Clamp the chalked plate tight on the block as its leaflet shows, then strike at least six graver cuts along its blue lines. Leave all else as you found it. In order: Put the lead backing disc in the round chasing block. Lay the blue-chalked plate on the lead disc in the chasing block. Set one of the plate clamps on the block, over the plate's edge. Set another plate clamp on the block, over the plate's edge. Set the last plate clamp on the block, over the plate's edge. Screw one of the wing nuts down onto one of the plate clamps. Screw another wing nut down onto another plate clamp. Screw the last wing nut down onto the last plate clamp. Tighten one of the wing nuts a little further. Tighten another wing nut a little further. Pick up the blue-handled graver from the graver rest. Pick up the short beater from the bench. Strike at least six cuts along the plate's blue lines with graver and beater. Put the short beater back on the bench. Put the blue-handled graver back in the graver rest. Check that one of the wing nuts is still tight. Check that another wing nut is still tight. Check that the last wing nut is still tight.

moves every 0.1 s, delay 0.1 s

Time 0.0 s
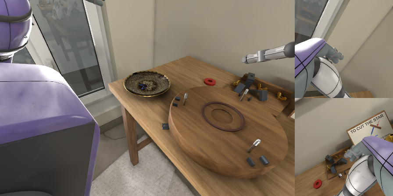C540 R557524305488556582599509508096t515488623i521606624m504606625r487607622e590497212 L473502359577542548553501415096t515512623i521394624m504394625r487393622e406544313 E549540

hold
E491500
E469499
E437498
E404497
E376496
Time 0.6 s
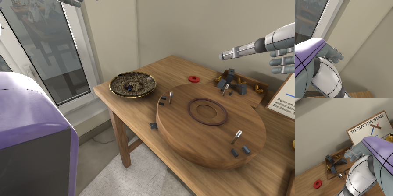C539 R545524314476556579597509523096t515488623i521606624m504606625r487607622e591497226 L453502353569542559565501424096t515512623i521394624m504394625r487393622e394544298 E540540

E359496
E354496
E364496
E385496
E417497
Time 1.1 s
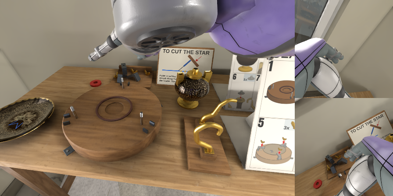C538 R476525322429556543557509582096t515488623i521606624m504606625r487607622e569497289 L381503291511542590599501487096t515512623i521394624m504394625r487393622e374545210 E498538

E453498
hold
hold
hold
hold
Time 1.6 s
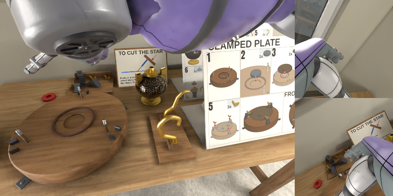C538 R455525315421556526537509592096t515488623i521606624m504606625r487607622e553498303 L370503263491542590600501509096t515512623i521394624m504394625r487393622e381545183 E485538

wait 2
R500499500 L500499500
R500495500e499502502 L500496499e499498502
R500489499e499501503 L500490499e499493504
R500484499e499496502 L500484499e499487504
R500479500501500500500e499492501 L500479499e499482504
R500475500e499489500 L500475500500500500500e498478504
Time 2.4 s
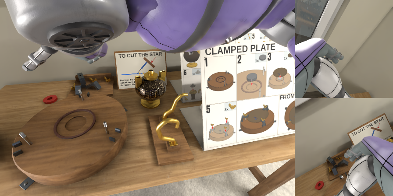C538 R455523316421556526537509593096t515488623i521606624m504606625r487607622e553502305 L370502264491542590600501509096t515512623i521394624m504394625r487393622e380546185 E485538

R500476500e499487499 L500475500e498477504
R500480500e500487499 L500480500e499481502
R500481500e500486499 L500481500e500482501
R500478500e500484499 L500478500e500479501
R500477500e500483498 L500477500501500500500e500478501
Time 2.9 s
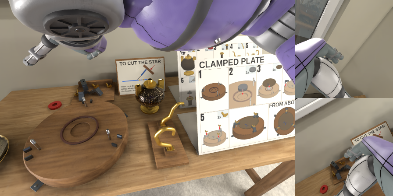C538 R454522318421556526537509593096t515488623i521606624m504606625r487607622e552506307 L369501266491542591600501509096t515512623i521394624m504394625r487393622e379546189 E485538

R500481500e501485498 L500481500e500482500
R500483500e501486499 L500483500e500484500
R500482500e501486499 L500482500e500482501
R500480500e500484498 L501480500e500480501
R500480500e501484498 L500480500e500480501
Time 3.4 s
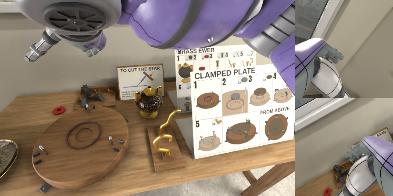C538 R454521320421556526537508593096t515488623i521606624m504606625r487607622e551507308 L369500268491541591600501509096t515512623i521394624m504394625r487393622e378545192 E485538

R500480500e501484498 L500480499e500481501
R500482500e501485498 L500482500e500482500
R500484500e501486498 L500483500e501483500
R500482500e501484498 L500481500e501481501
R500481501e501483497 L500481501e501481501
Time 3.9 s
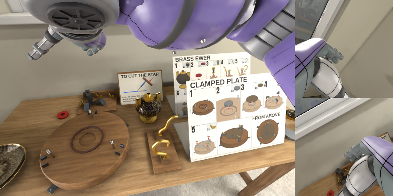C538 R453522323421556526537509593096t515488623i521606624m504606625r487607622e550509309 L368500271491541591600501509096t515512623i521394624m504394625r487393622e378546195 E485538

R500487501e501487498 L500487501499500500500e502487502
R500493501e501493499 L500492501e502493503
R500499501499500500500 L500498502e501498504
hold
hold
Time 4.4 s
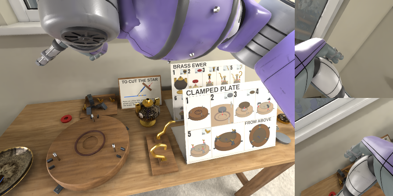C538 R452526326421556526537510592096t515488623i521606624m504606625r487607622e550512311 L367504274491542590600501509096t515512623i521394624m504394625r487393622e378549199 E485538

hold
hold
hold
R500500499
R500502498497499501500
R499505496494499502500
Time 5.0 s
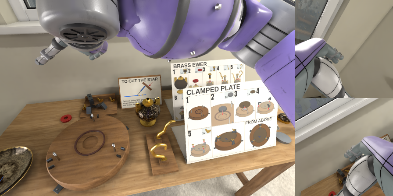C538 R452526325421556525537510592096t515488623i521606624m504606625r487607622e550513311 L367503274491542591600501509096t515512623i521394624m504394625r487393622e377548199 E485538

R499508493491498503500 L500500500
R499511490488497503500
R500513488486497504500e507507501
R500514484483497505500e508508501
R500514480479496506500e510510501
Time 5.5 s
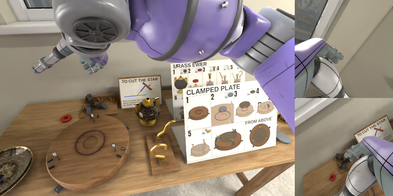C538 R452532320417555510531532590096t515488623i521606624m504606625r487607622e552517312 L367504274491541591600501509096t515512623i521394624m504394625r487393622e378549199 E485538

R501514478476496507500e510514501
R502512475474496508500e512517501
R503510471471496508500e513519501
R504506468469497509500e515519500
R506501466466498510500e515519498
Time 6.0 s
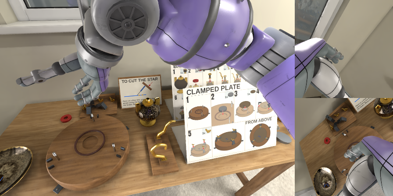C538 R452537305410539480518574564096t515488623i521606624m504606625r487607622e558524312 L367503274491542591600501509096t515512623i521394624m504394625r487393622e377548199 E485538

R507495466463498510500e516519497
R509490466460498510500e517521496
R512484467458499510500e518522495
R515477469456500509500e520523494
R517472474454500508500e520523492
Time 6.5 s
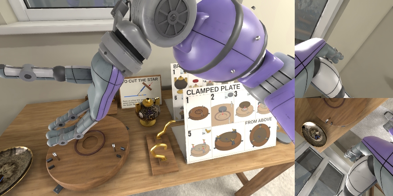C538 R457531286407500464501600498096t515488623i521606624m504606625r487607622e567535311 L367504274491542591600501509096t515512623i521394624m504394625r487393622e378549199 E485538

R519466480452501508500e521522490
R521463487452501507500e521522489
R524462494450501506500e521522487
R526461502449501505500e522521485
R527462510448500503500e522519484
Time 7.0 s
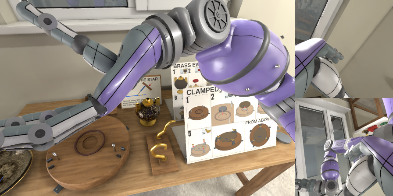C538 R469510279408464486489559420096t515488623i521606624m504606625r487607622e578546305 L367503274491541591600501509096t515512623i521394624m504394625r487393622e378549199 E485538

R526466517448499502500e521517483
R527470523447499502500e522516481
R526476527448499501500e521515481
R526482530448498499500e521513480
R524489531449496499500e519510480
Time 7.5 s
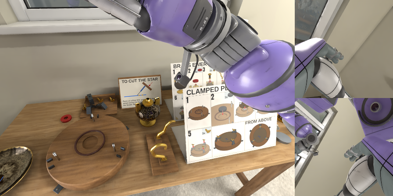C538 R483494292408467522489466406096t515488623i521606624m504606625r487607622e591554296 L367504274491542591600501509096t515512623i521394624m504394625r487393622e378549199 E485538

R522496533449496499500e519508480
R520503534450497498500e518506480
R520509538450499497500e518505479
R522515543450503497500
R525524547451507495500
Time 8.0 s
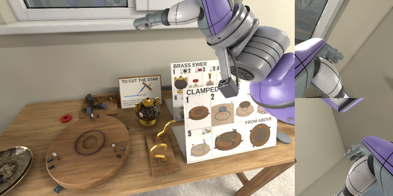C538 R495496311406501534489405472096t515488623i521606624m504606625r487607622e602557284 L367503274491541591600501509096t515512623i521394624m504394625r487393622e377548199 E485538

R529533546452510493500e517502476
R530538537456510492500e513503478
R529542526458508491500e512501479
R527541515461507491500e512498481
R525540504464505491500e511495483
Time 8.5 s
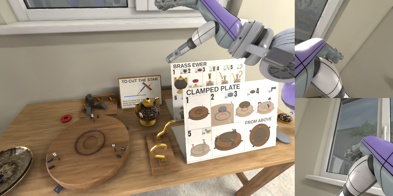C538 R510517330415543529478419555096t515488623i521606624m504606625r487607622e610557272 L367504274491541591600501509096t515512623i521394624m504394625r487393622e377549199 E485538

R523537495467503491500e510493484
R520532488469501491500e510491486
R518528483472500491500
R515525480475498491500
R513520478478497491500e506488493
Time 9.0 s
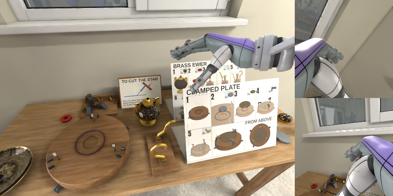C538 R522536324424565499471468590096t515488623i521606624m504606625r487607622e616554264 L367503274491541591600501509096t515512623i521394624m504394625r487393622e377549199 E485538

R512516478480497492500e506487493
R511513478483497493500e505490493
R509510480486497494500e504492494
R507507483488498495500e503493496
R506504487491498496500e502493498
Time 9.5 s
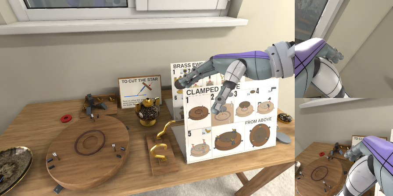C538 R528544311433570473465502594096t515488623i521606624m504606625r487607622e618550260 L367504274491541591600501509096t515512623i521394624m504394625r487393622e377549199 E485538

R505503490493498497500
R503502493496498498500
R501501497498499499500
hold
hold
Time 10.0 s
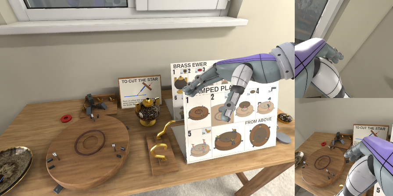C538 R530545307437569465463512592096t515488623i521606624m504606625r487607622e619548259 L367504274491541591600501509096t515512623i521394624m504394625r487393622e377549199 E485538

L500503499497503500500t500497501i500503501m500503500r500503500
L499507499495507501500t500492501i500508501m500509500r500509500
L499511498493511502500t500488501i500511501m500512500r500512500
L499514497492513502500t500494501i500504500m500502500r500507500
L499514496491514503500t500482502i500511501m500505500r500504500
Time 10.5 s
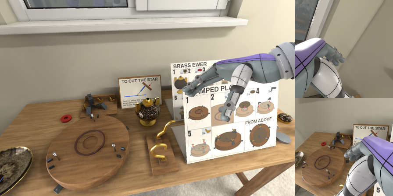C538 R530545307437569465463512592096t515488623i521606624m504606625r487607622e619548259 L367507273501549587600503497083t515502625i521404626m504404625r488404622e378552199 E485538

L499515496491515504500t500499500i500501500m500501500
L499516497490516505500t500488500i500506501m500505500
L499516497490516505500t500508498i500497499m500501500
L499515496491515506500t500499500i500502500m500502500
L500515496492515506500t500507499i500497499m499500500
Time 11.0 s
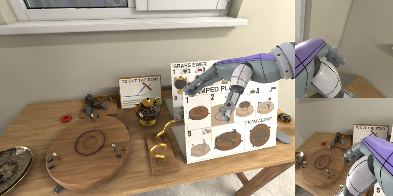C538 R530545307437569465463512592096t515488623i521606624m504606625r487607622e619548259 L368516271520564574594508468073t515495625i521409626m504407625r488406622e380558200 E485538

L500515496492515507500m500499500
L500515496493515508500m500499500
L501516496493515508500e503504491
L501516496493515508500e503502488
L501515495494516509500
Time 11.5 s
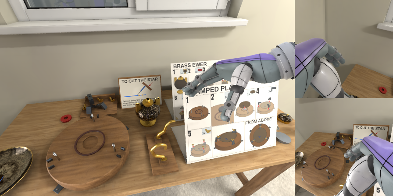C538 R530545307437569465463512592096t515488623i521606624m504606625r487607622e619548259 L368526268529577557579514441078t515499624i521407625m504406625r488406622e381561199 E485538

L501516496495515509500
L501516496496515509500
L501515496496515509500e503505493
L501516495496516510500e503503489
L501516495497516510500e503504492
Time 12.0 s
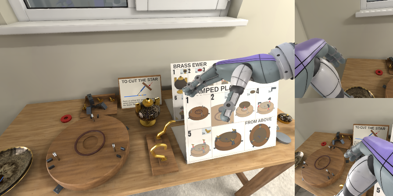C538 R530545307437569465463512592096t515488623i521606624m504606625r487607622e619548259 L369534265529586541556520419078t515500624i521407625m504406625r488406622e383564196 E485538

L501516496499515510500
L502516496499515511500
L502516495499515511500
L502517495500515510500e506507494
L502517495501516510500e506505489
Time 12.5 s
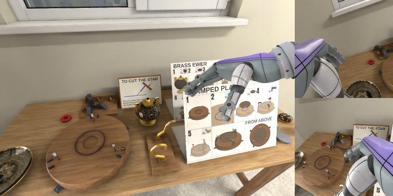C538 R530545307437569465463512592096t515488623i521606624m504606625r487607622e619548259 L369543262521592532526526407078t515500624i521407625m504406625r488406622e386568194 E485538

L501516495502516510500
L501516495502515510500
L502516496503515510500
L502517496503515510500
L501515496503513508500e507507494
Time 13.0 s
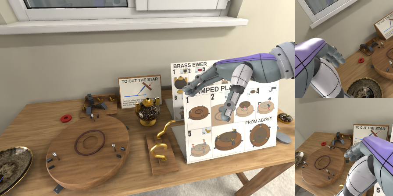C538 R530545307437569465463512592096t515488623i521606624m504606625r487607622e619548259 L370552259513594531492532405078t515500624i521407625m504406625r488406622e389573191 E485538

L501512497503510506500e505503491
L501509497503508505500e504502492
L500505499502505503500e502501496
L500501500
hold
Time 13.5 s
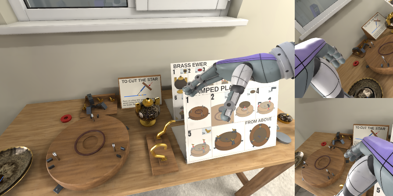C538 R530545307437569465463512592096t515488623i521606624m504606625r487607622e619548259 L370557258509594534475535410078t515500624i521407625m504406625r488406622e392575188 E485538

hold
Rm500499500
Ri498500500m500485500r500492501
Ri496500500m500453485r500462496
Ri495500500m501446465r502438471
Rm502460454r502448450
Ri498500500m502484466r503475455
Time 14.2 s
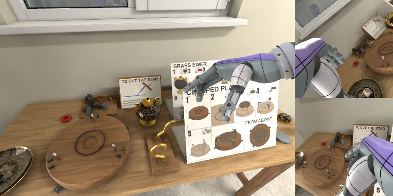C538 R530545307437569465463512592080t515488623i517606624m504560609r487564614e619548259 L370557258509594533475535409078t515500624i521407625m504406625r488406622e392575188 E485538

Rr501496475
Rm501499495
Rr500501496
R506502500500501499500t500505501i500495501m500500499
R517506501500504498500t500511502i500489502
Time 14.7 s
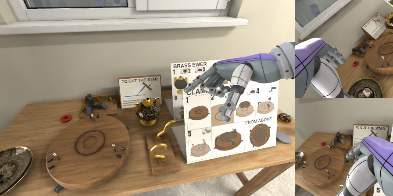C538 R530545307437569465463512592072t515488623i515606624m507544575r490540567e619548259 L370557258509594533475535409078t515500624i521407625m504406625r488406622e392575188 E485538

R529510502501506498500t500508501i500492501
R539512502501508497500t500505500i500494500
R546513502500509496500t500503500
R550513502500510495500t500504501i500496501r500500499
R553513502501511495500t500511501i500489501m500500497r500500497
